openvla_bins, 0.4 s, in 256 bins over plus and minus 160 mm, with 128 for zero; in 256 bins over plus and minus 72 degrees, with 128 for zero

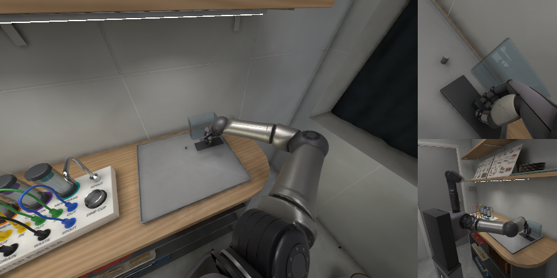R -1 10 742, -1 72 70, -38 -65 66, 10, tips 13 26 104, 20 48 105, 5 48 105, -8 34 49. Base. Head -43 45. Camera 1411, 0 -71 -70

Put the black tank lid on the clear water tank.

128 100 101 128 128 128 0 128 128 128 128 128 128 128 128 128 128 129 127 128 128 128 128 128
